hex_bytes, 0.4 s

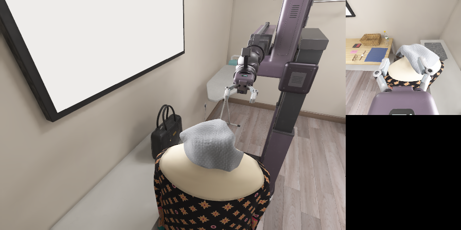R 181 242 461, -40 27 -87, -91 0 42, 60. Camera 1654, -3 53 85, 100 5 0

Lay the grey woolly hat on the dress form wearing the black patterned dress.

7B77DF63F806822801267
